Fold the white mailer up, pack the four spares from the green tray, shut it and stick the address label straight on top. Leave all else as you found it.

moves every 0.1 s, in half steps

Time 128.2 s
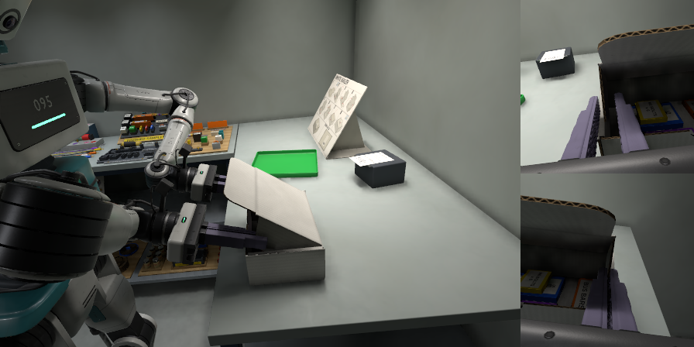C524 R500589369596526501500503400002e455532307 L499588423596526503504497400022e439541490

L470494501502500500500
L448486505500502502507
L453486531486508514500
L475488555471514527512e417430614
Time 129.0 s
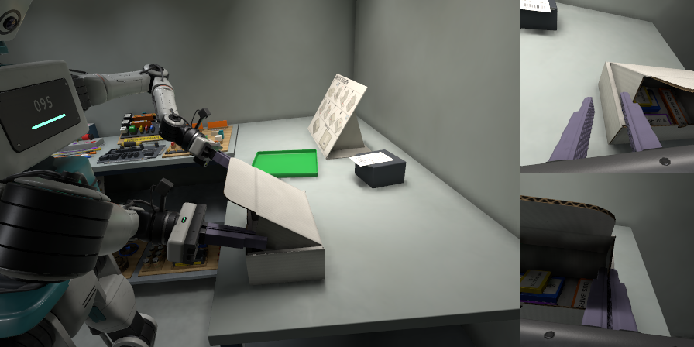C524 R500589369596526501501503400002e455532307 L494584434578555470494458410041e412522517

L516486502459518533500
L506486496469512523500
L500492496476510521500e496462500
L498494496477512521500e508446492
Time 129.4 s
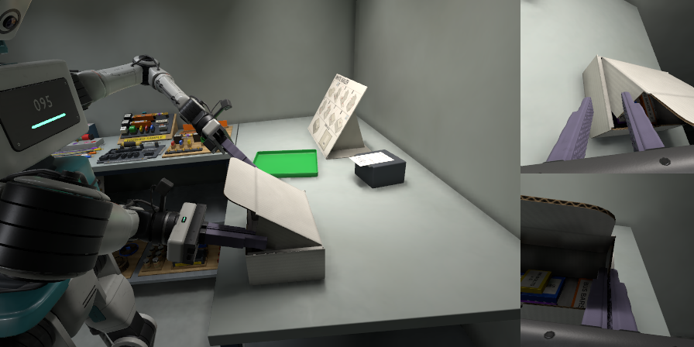C524 R500589369596526501501502400002e455532307 L495582434563559449496437422041e405515520

L502492500484508516500
L504494502492502506500e504484496
Le492522506
Le490530508
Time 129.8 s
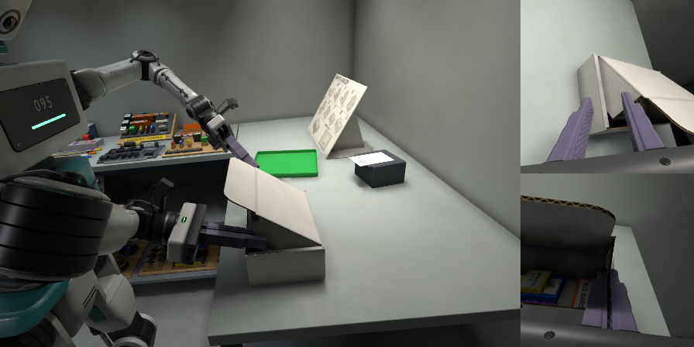C524 R500589369596526501501503400002e455532307 L495581434559558444497433426041e406511519

Le488532508
Le488532508
Le492534506
Le494526504
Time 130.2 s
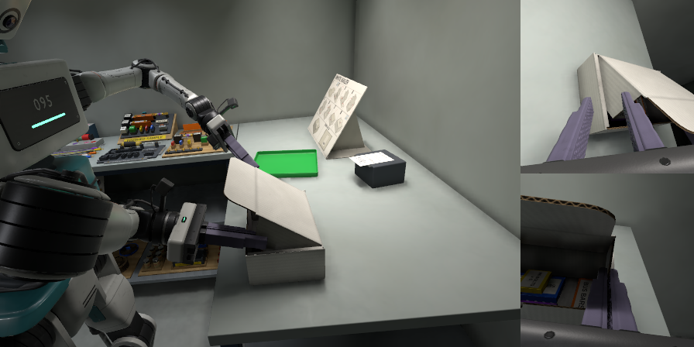C524 R500589369596526501501503400002e455532307 L495581434559558445497433426041e403517520

Re500502498 Le492526504
Le490528502
Le492528500
Le494524500
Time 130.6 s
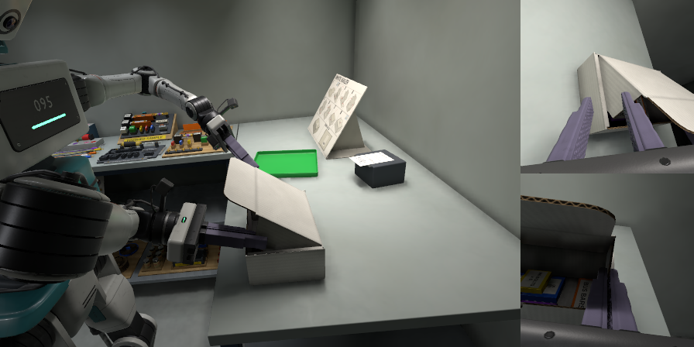C524 R500589369596526501501503400002e454532307 L495581434559559445497433426041e402523521

Le494522500
Le492528500
Le492526500
Le494526498
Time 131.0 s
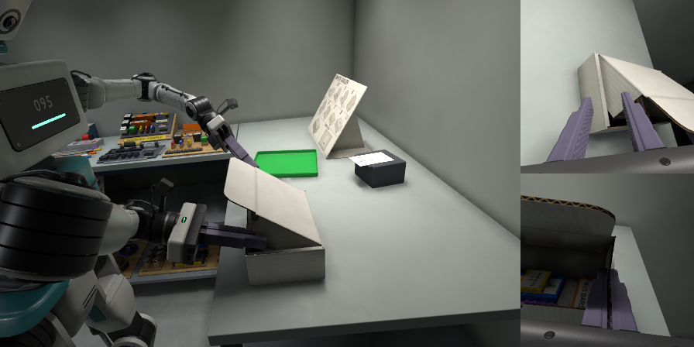C524 R500589369596526501501503400002e454532307 L495581435559559445497433426041e400529521

Le494526498
Le492528498
Le494528496
Le494526496
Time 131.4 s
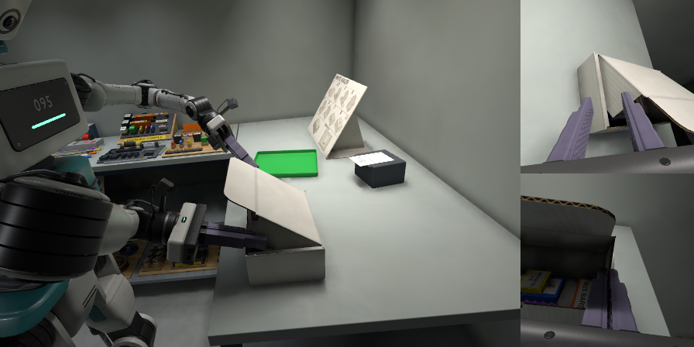C524 R500589369596526501501503400002e454532307 L495581434559558445497433426041e399535520

Le494532494
Le492538492
Le490538492
Le492538490
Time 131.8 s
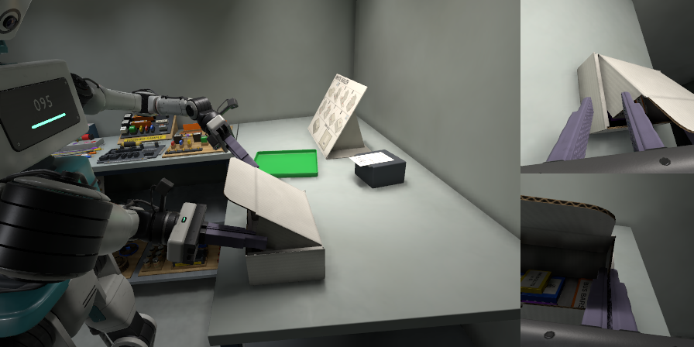C524 R500589369596526501501503400002e454532307 L495581434559558444497433426041e397542519

Le492544486
L498498498492502508500e496542484
L494490498473510523500e502528488
L490480496459518535503e516518486
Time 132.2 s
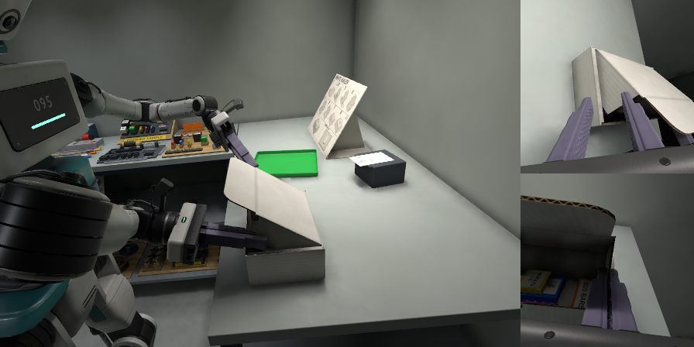C524 R500589369596526501501503400002e454532307 L494580434549557434502424436041e396550516

L486472496453520541500e526522481
L482468494451522543504
L480468490451522543500
L478468485451522541500
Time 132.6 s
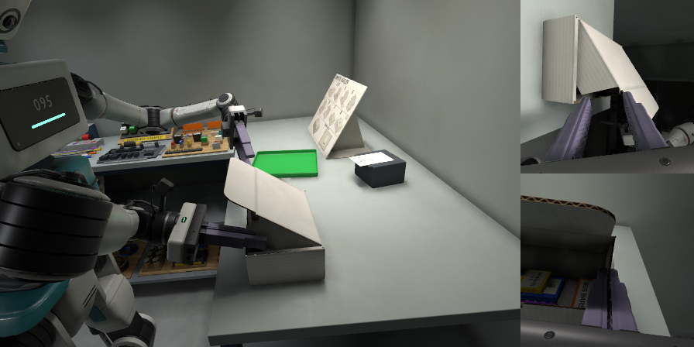C524 R500589369596526501501503400002e454532307 L491573433520539410522409465045e403556510

L474468483451522541500
L470468481451522543500
L470468479453522543500
L475470473457520539490
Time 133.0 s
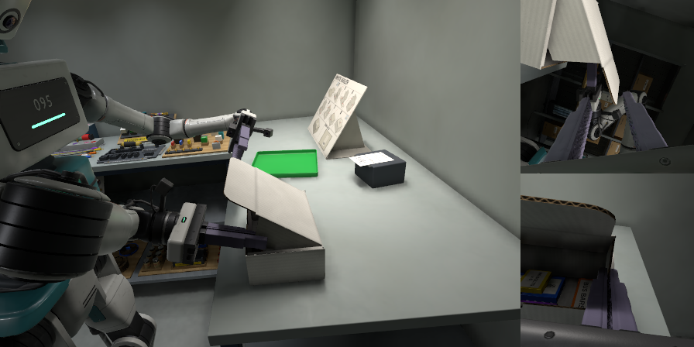C524 R500589369596526501501503400002e454532307 L485566429497506400548412493045e411563502

L483478454467514529500
L489488438482508518481
L495494436492504508500
L499498448
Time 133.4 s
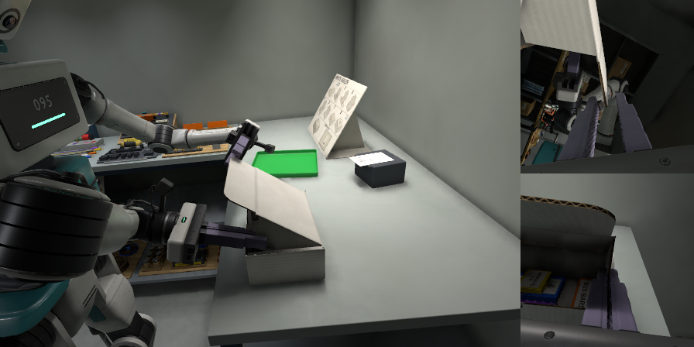C524 R500589369596526501501503400002e454532307 L483563416491492401557418502026e414569494

L503502474
L500502494502498500474
hold
L500500500500500500500
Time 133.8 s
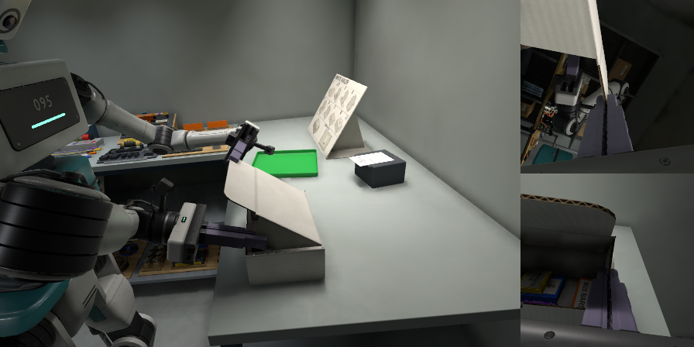C524 R500589369596526501501503400002e454532307 L483563414492493401558418501002e414570494

hold
L500502500500500494500
L494508500500500480500
L492516500501500468500e496504500
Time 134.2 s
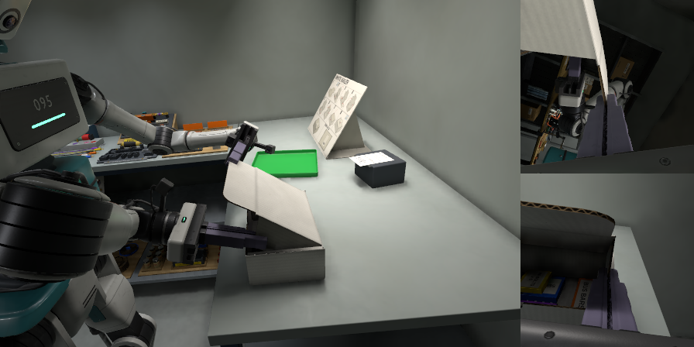C524 R500589369596526501501503400002e454532307 L482564414491494401549413501002e414570493

L490522500501500456500e496506500
L492526500501500446500e496508494
L494528500501500442500
L496528500501500442500
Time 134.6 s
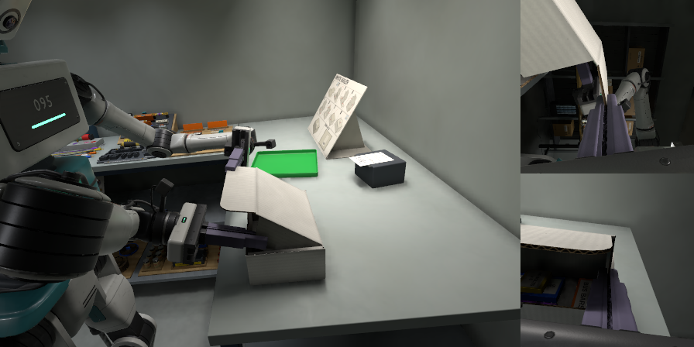C524 R500589369597526501500502400002e455532307 L480570414489498401512401500002e413572492

L498526500501500448500
L500518500501498462500
L500502500500498492500
L502488500500500518500
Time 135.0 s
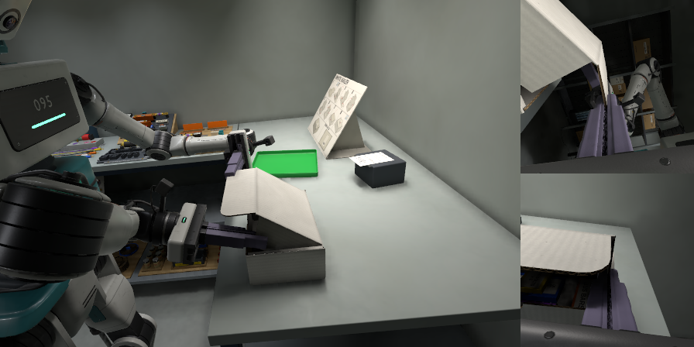C524 R500588369597526501500503400002e455532307 L480573414489500401496400500002e413573490

L502480500499500534500
L502480500499498536500
L500488500500498520500
hold
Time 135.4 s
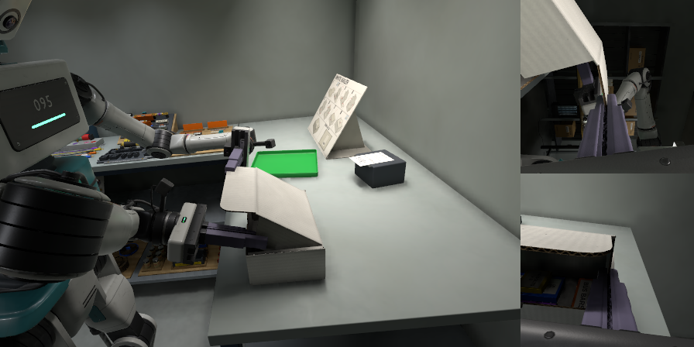C524 R500588369597526501501503400002e454532307 L480570414490498401516401500002e413572492

L502498500500500500500
hold
L500500500
R498500500500500500520
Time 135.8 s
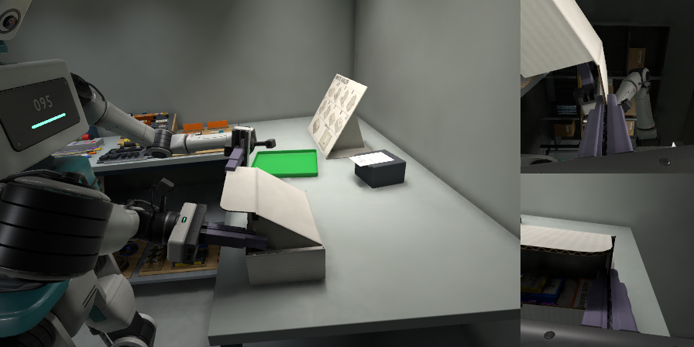C524 R500588369597526501500502400002e455532307 L480570414489498401516401500002e413572492

hold
R500500500
hold
R492496500
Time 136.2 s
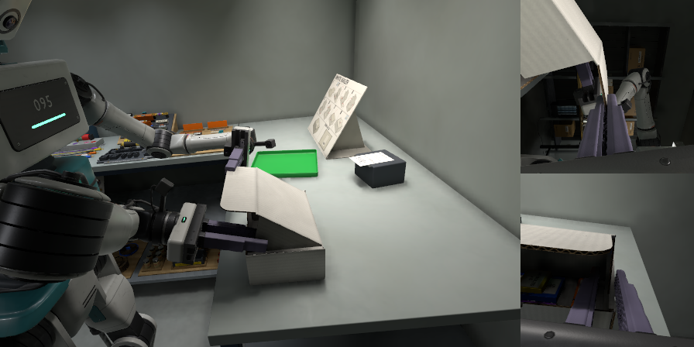C524 R500588369597526501500502400022e455532307 L480570414489498401516401500002e413572492

R462490497500498500500e490524486
R446482487494494504508e485520462
R463478457480486518500
R489478440465476529511
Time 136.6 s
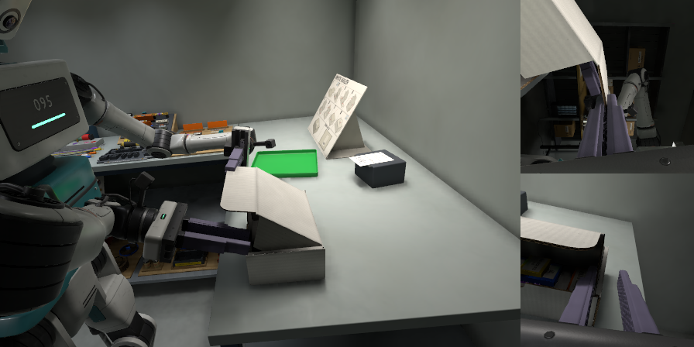C524 R492585363593535505509492401039e452532298 L480570414490498401516401500002e413572492

R509482450459466537500
R519486470457462541512
R520486480457462541500e453396447
R520486486459460541513e459412469
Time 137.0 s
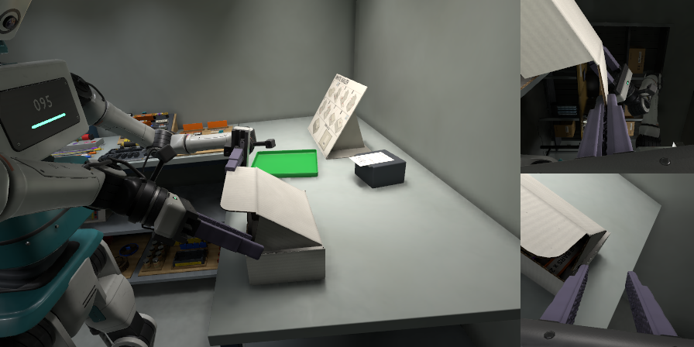C524 R496581356576564513542469415062e442507281 L480570414490498401516401500002e413572492

R518486488459458543500e470412493
R516486490463456541512e482416518
R514488496469454535500e489436524
R512490498475454533512e499464522
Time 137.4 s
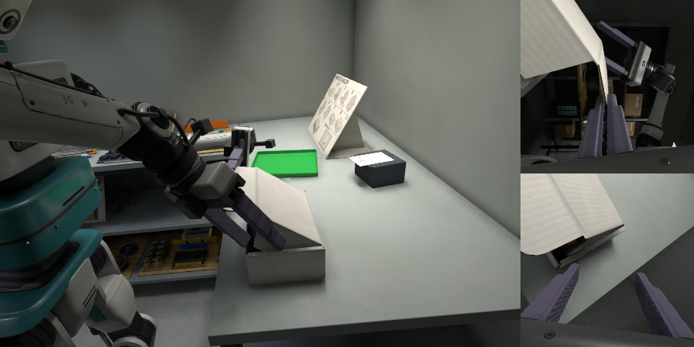C524 R500578355549586515575467443087e437490282 L480570414490498401516401500002e413572492

R510492504481450532500e510498514
R508494510487446530512e520528508
R506498512489444532500e532538519
R508496512489440534513
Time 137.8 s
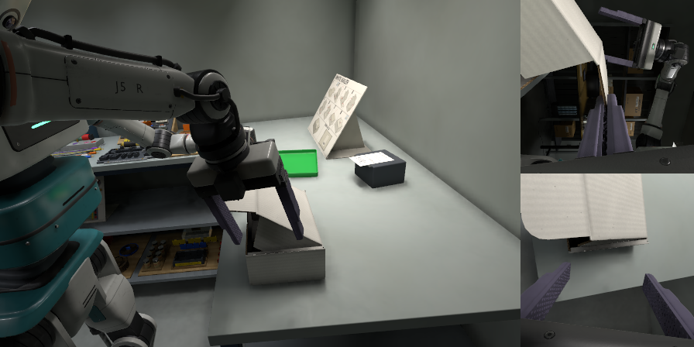C524 R502576357520596520597484482112e441494285 L480569414490498401516401500002e413572492

R508494510489438534500
R508492510489438534511
R510492514489442530500
R511496524491446528500
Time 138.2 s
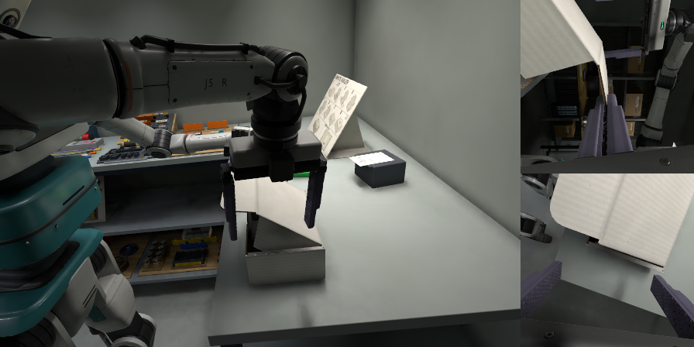C524 R504575360486598514596509527126e452501302 L480570414490498401516401500002e413572492

R507506536493458522500
R503522556496478510500
R501536558e511520564
R501542534e505514532
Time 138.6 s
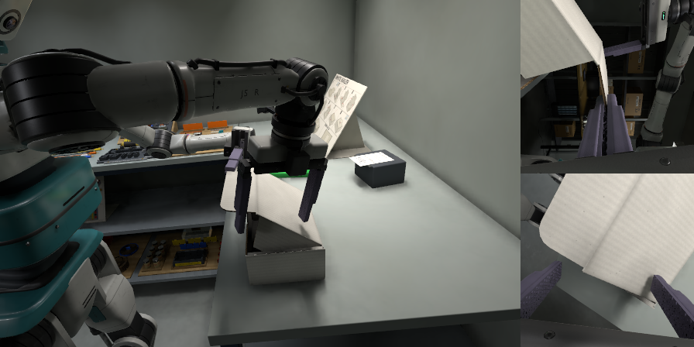C524 R504581371477597509589518541126e457508323 L480570414490498401516401500002e413573492

R504536510 L500504500500500492500
L500512500501500474500
R500506498500500500500 L500522500501500456500
L502528500501500444500e500506494
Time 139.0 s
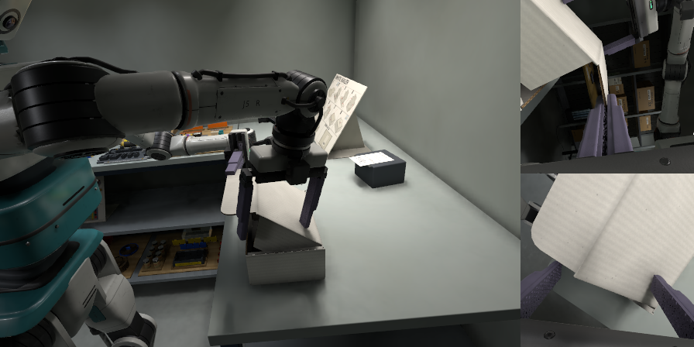C524 R504584371477597509590517541126e457510324 L480573414489501401493400500002e413573490

L506532500501500436500e500506492
L510532500502500432500e502508488
L514530498502498430500e502508486
L518528498502498428500
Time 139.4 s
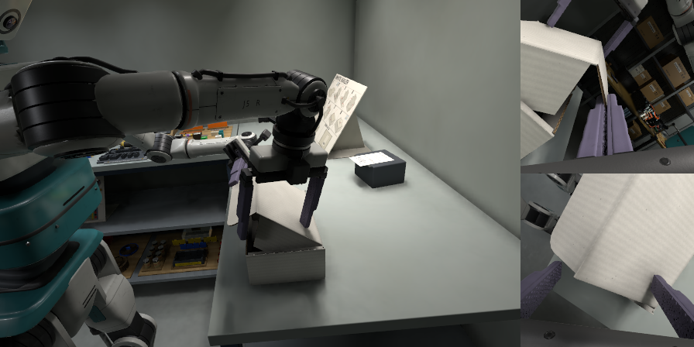C524 R504584371477597509590517541126e457510324 L483580414491507401446416499002e413575488

L522526501502500432500
L522520501501500440500
L520516500501498448500
L516510500501498458500
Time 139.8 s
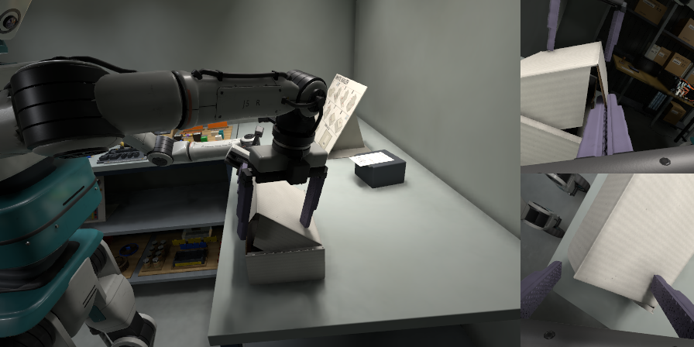C524 R504584371478597509590517541126e457509324 L487585414495511401416445498002e415576484

R498502502500506502500 L510506500501500472500
R496500510500520502500 L506502500500500486500
R494500518500532500500
R493500522500536500500
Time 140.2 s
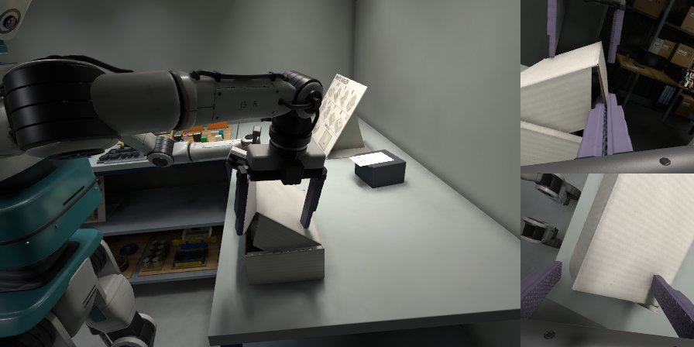C524 R503584374479597513595517525126e457509322 L488585414496511401412453498002e416576484

R495500522500536500500
R496500520500534500500
R500502516500526500488
R506504508500514498500
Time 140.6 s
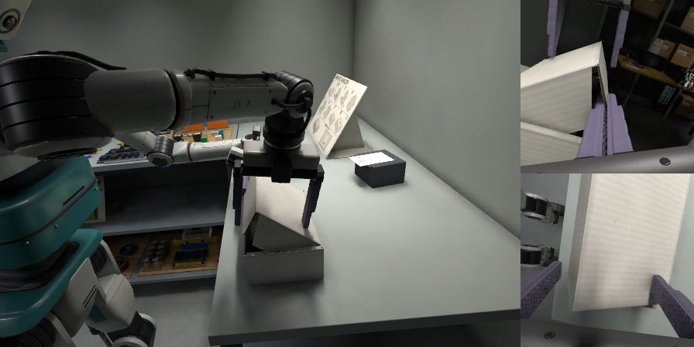C524 R503584378483597517599517503126e457508320 L488585414496511401412452498002e416576484

R508506504500504496500
hold
hold
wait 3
L498500500500500502511
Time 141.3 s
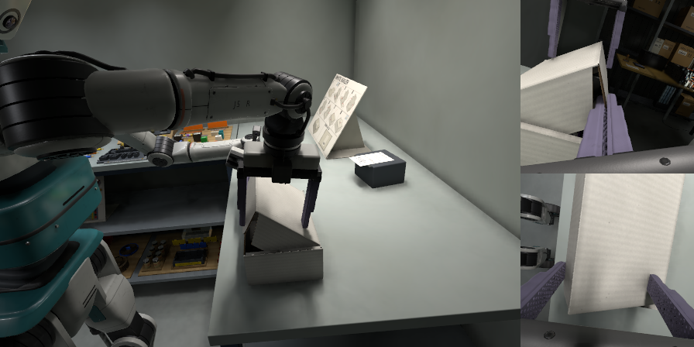C524 R504585378485597517599515502116e457508320 L488585414496511401412453498002e416576484

L498498502
L498498516500500502500
L497500534
L499502556
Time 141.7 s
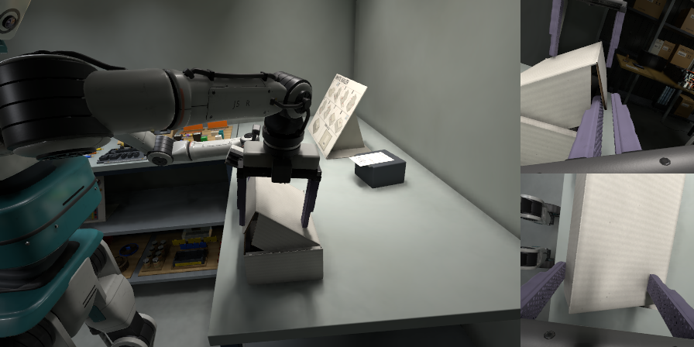C524 R504584378485597517599515502115e457508320 L488585418497511401413452498013e415576485

L500500570
L498500570
R500504498500500500492 L503500558504500498500
R502504498500500498500 L527504543516494484503
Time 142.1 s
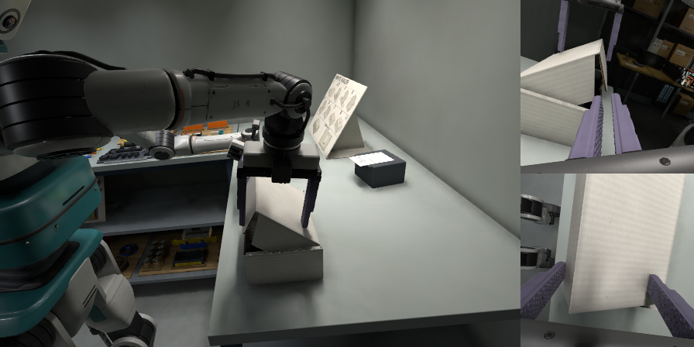C524 R504584378485597517599515502115e457508319 L488585432497512401412452497013e415572490

R504506498500500496500 L551508531531488471504
R506506498e498494500 L567512530541484463500e505472528
R506506498500500496492 L575512534545482457506
R504510498500500494500 L579510538545482455500
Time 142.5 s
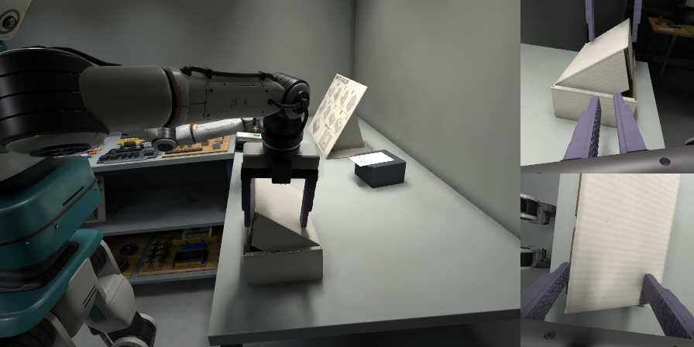C524 R505585378488598517599512502101e457507319 L501587440514538408404481477019e417567495

R500512498500500492494 L579508536545480457500
R500514498500500488500 L579506538547480457500
R496518498498500484500 L579504540547480455505
R496518498498500484500 L581504542545480455500
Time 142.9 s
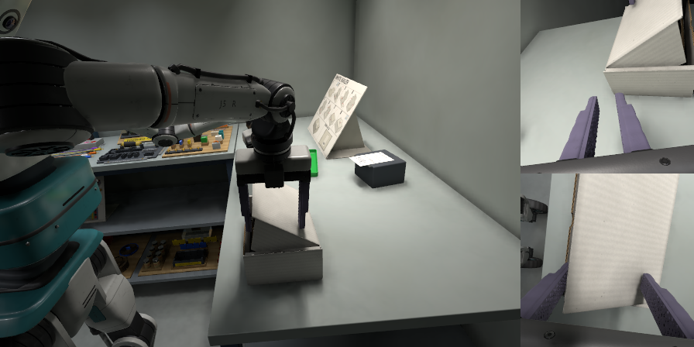C524 R505587378498598517600502502096e456504314 L519588448542557430409524465024e416564498

R496518498500498484500 L581504542545480457500
R498520498500498484500 L579500542545480457500
R498518500500500484513 L579498542545480455504
R496514500 L577498542545480455500
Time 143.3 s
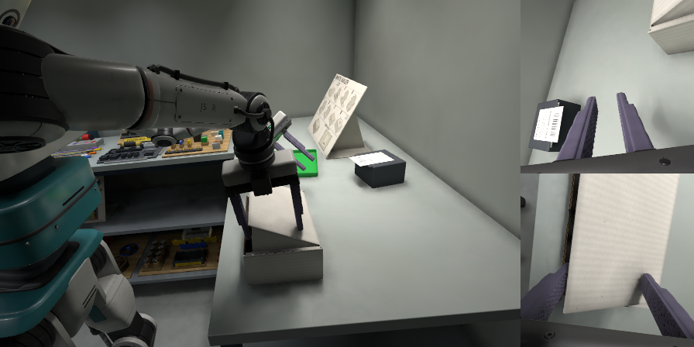C524 R504590378511598517599488502096e454502309 L536588458570558458429563469028e416564497

R494508498500500498528 L577496542545480457500
R490504498e498492498 L577494542545480457500
R486494502e496486498 L575492540543480457504
R476474513e494478500 L565494536539482459500
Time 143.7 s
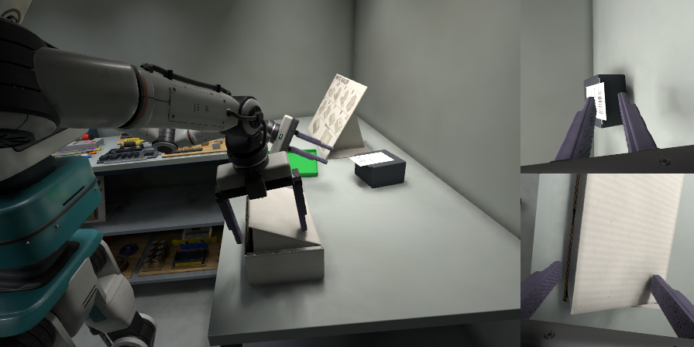C524 R502590378512598518599487502124e453500308 L553586467591540487459590487032e419569490

R463458523e492470502 L551496529535484467500
R437458539e490460508 L528500517520490480500
R417472546e490460514 L508504506
R425498536e494476514 L500504504
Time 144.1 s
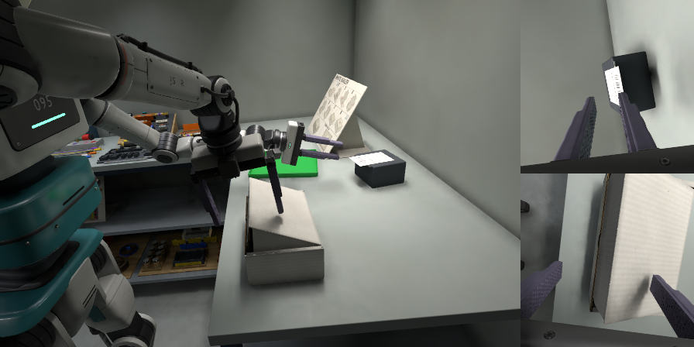C524 R489582386513598517599487502124e451492309 L560585470597525499475597501032e421573482

R446526521e500496510
R466546507e506510508
R476554501e510518508
R486554500e510522506
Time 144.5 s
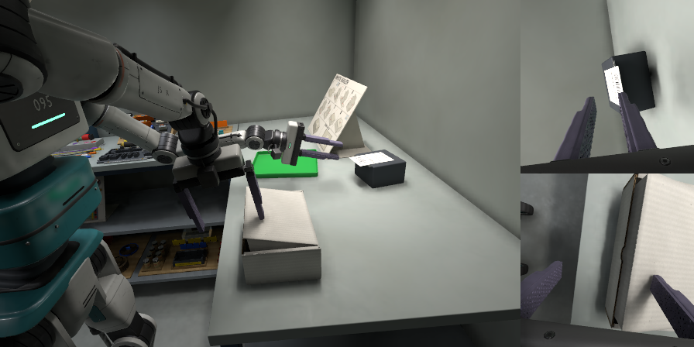C524 R481590388513598517599486502125e452492312 L560585471597525499475597500032e421574482

R492546500e510524510
R496528500e506516504
Re502506500
hold
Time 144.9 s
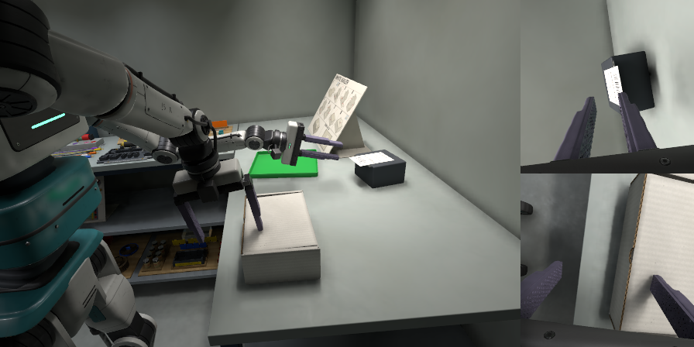C524 R480596388513598518599486502125e453495313 L560585471597526499474597500032e421574482

hold
L522518501
L542534499500502500497
L548534497
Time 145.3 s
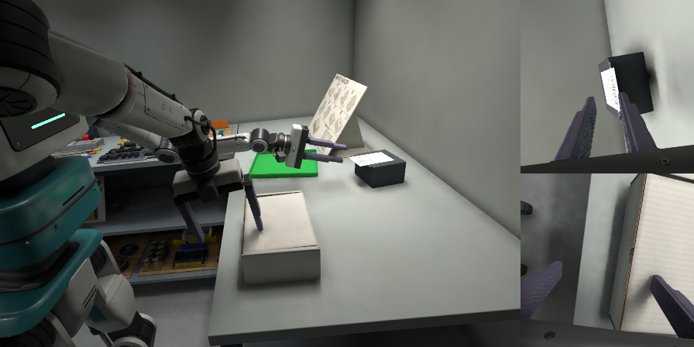C524 R480596388513598518599486502125e453495313 L565589471597525498475597500032e425572480

L544524499
L540516499
L534512499
L520506500500500502497
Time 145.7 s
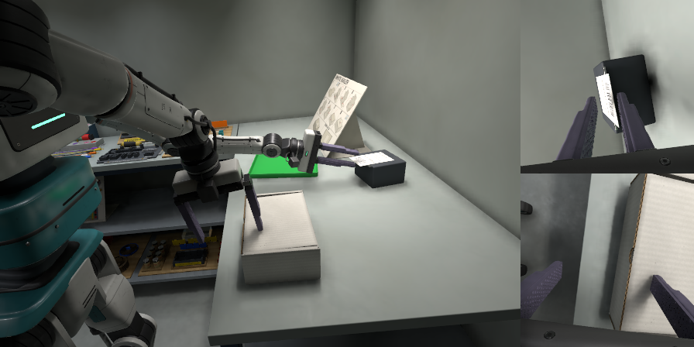C524 R480596388514598518599486502125e453495313 L574593470597525498475597500029e434565475

hold
hold
hold
hold
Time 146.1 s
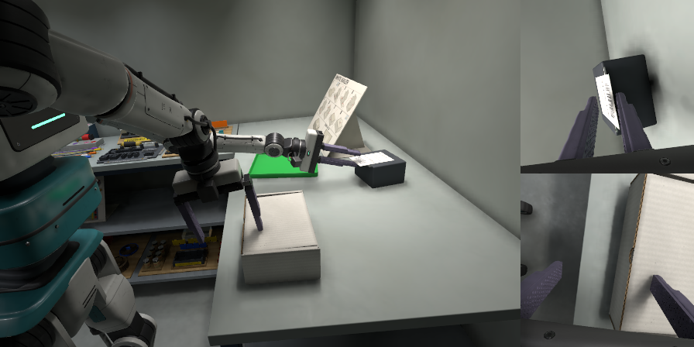C524 R480596388513598517599486502125e453495313 L574593470597526498474597500026e435564474

L500502500500500500474
hold
hold
L500502500502500500500
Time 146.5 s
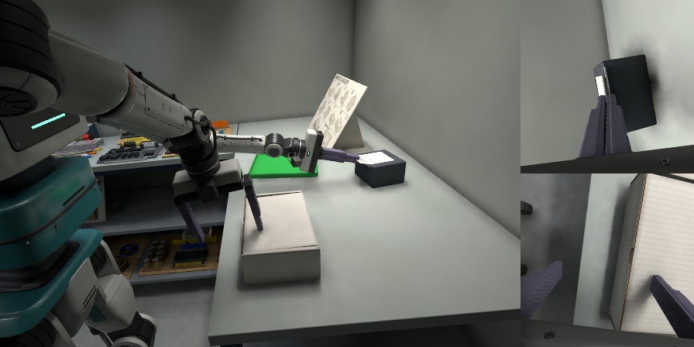C524 R480596388513598517599486502125e453495313 L574593470597526498474597499000e435564474

hold
hold
hold
hold
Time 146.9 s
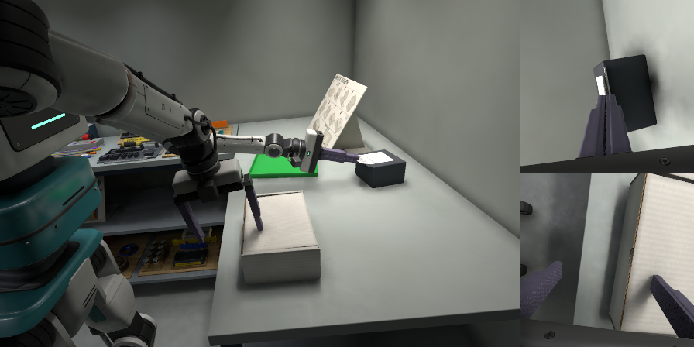C524 R480596388513598518599486502125e453495313 L574593470597525498475597500000e435564474

hold
L502504500
hold
hold
R494490502 L496484500
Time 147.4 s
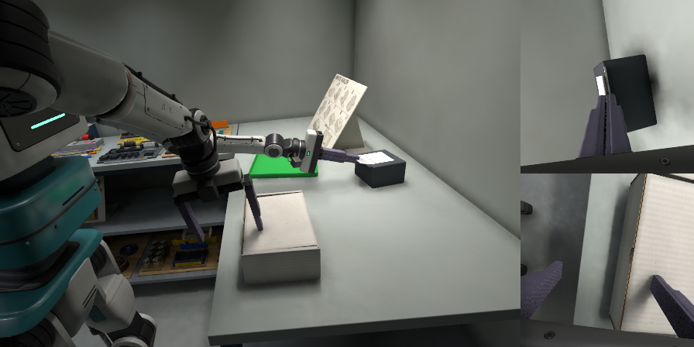C524 R480596388513598518599486502125e453495313 L574593470597525498475597500000e435564474

R490476504 L490464498
R496458504 L476448495
R502450500500500502492 L460444489
R520454488500500500500e490484484 L443448471500502502500
